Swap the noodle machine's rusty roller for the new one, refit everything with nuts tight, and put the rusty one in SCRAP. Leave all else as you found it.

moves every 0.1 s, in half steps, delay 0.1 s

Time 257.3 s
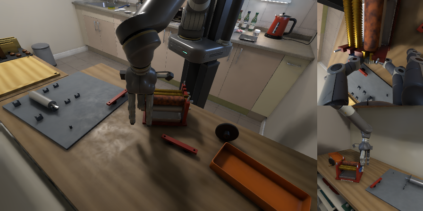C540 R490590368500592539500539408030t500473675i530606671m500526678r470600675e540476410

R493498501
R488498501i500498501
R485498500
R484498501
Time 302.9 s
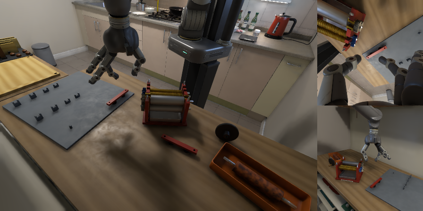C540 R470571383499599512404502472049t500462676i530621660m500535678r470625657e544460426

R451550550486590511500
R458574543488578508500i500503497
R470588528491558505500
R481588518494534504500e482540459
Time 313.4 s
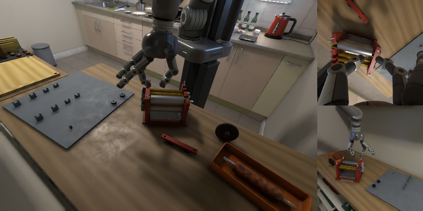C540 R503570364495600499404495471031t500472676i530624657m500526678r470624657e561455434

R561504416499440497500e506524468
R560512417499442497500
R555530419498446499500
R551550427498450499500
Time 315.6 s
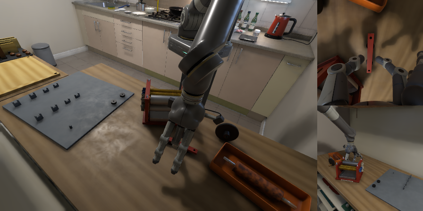C540 R526606332498600497452496413031t500472676i530625657m500526678r470624657e561480407

R499520502
R500510500
R500502500
hold
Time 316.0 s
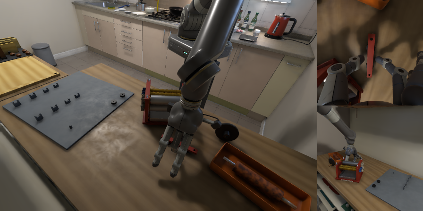C540 R526611332498600497452496413031t500472676i530625657m500526678r470624657e560482406

hold
Rt500505500m500496500
hold
Rt500505500m500496500
Rt500505500m500496500
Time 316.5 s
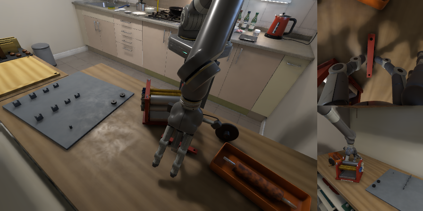C540 R526611332498600497452496413024t500475676i530625657m500523678r470624657e560482406

Rt500505500m500496500
Rt500505500m500496500
Rt500505500m500496500
Rt500502500m500495500
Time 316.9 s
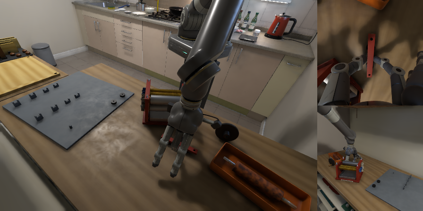C540 R526611332498600497452496413015t500480676i530625657m500519678r470624657e560482406

Rt500510496i500497503m500485494r500497502
Rt500520491i500495505m500470485r500493506
Rt500528485i500493506m500459476r500492506
Ri500492506m500461477r500492506
Rt500528486i500492506m500459477r500492506
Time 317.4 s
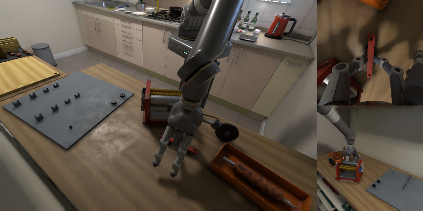C540 R526611332498600497452496413010t500483675i530621661m500516677r470619662e560482406

Ri500492506m500459476r500492505
Ri500492505r500492505
R500496500i500492505r500492505
R500484500i500492505r500492504
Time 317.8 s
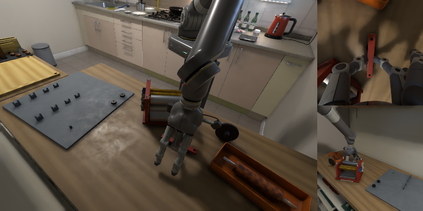C540 R526611332498600497452496413010t500483675i530611668m500517677r470609668e560482406

R500468500i500492505r500493504
R499448502i500492505r500493504
R501432503
R502416505500494500500t500527487r500495503e507460532
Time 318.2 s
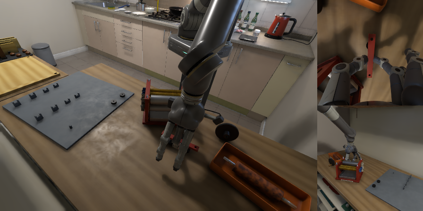C540 R526604332498600496452496413010t500483675i530601674m500517677r470600673e561478408

R502406510500486500500
R503404521502472501500
R504410535504456502500
R508424550504436500500
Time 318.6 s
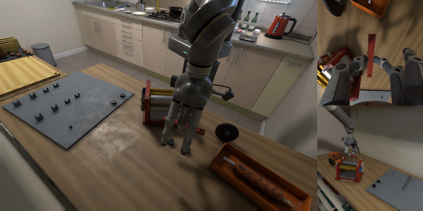C540 R526584335498600496462496407010t500483675i530598676m500517677r470596676e561468418

R512440560503418499500
R510462569503408499500e479452565
R511478571503406499500
R514492570503406499500
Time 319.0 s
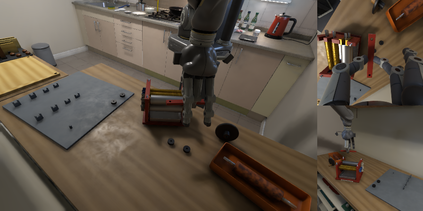C540 R528571348500600497521497402010t500483675i530598676m500517677r470596676e556455432

R512498569502406501500
R512502569502406501500
R512506569501408498500
R510510564501416498500
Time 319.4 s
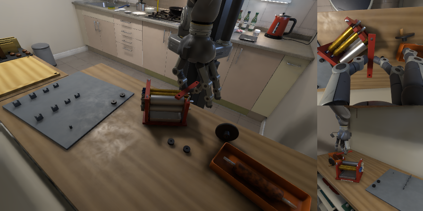C540 R531570363502600498581497441010t500483675i530598676m500517677r470596676e551448445

R509514557501426498500
R507518538501446498500
R503522521501468498500
R502514510
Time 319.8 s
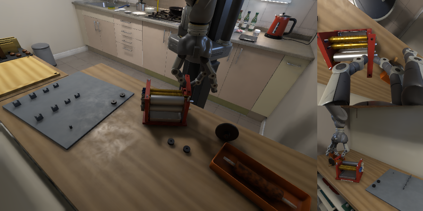C540 R533573375504600499600496493010t500483675i530598676m500517677r470596676e548445453

R501504503500498500500
hold
R500498500
hold
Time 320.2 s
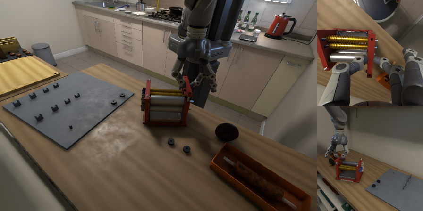C540 R533575376504600500600496499010t500483675i530598676m500517677r470596676e548445453

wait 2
R499504502499500497500
R497510503500500496500
R497510503500500496500
R500508500
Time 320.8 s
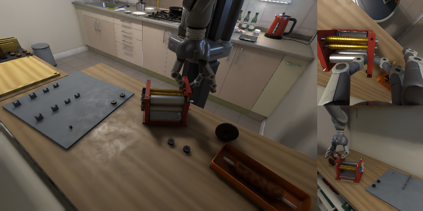C540 R533577377506600500600494499010t500483675i530598676m500517677r470596676e547446452

R499508502
R499508502
hold
hold
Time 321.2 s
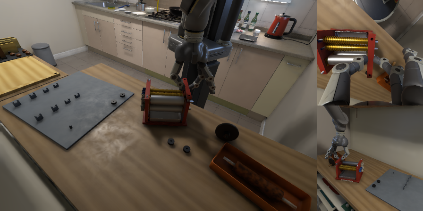C540 R533579377507600499600493499010t500483675i530598676m500517677r470596676e547446451

R500500500
R500500500
hold
hold
R500506500e507502494
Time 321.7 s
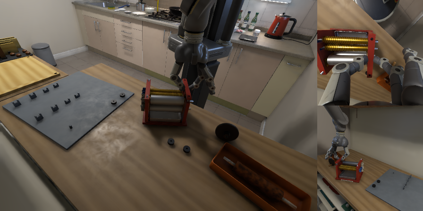C540 R533579377507600499600493499010t500483675i530598676m500517677r470596676e547446451

R500514500
R502518501
R499516502
R499510502
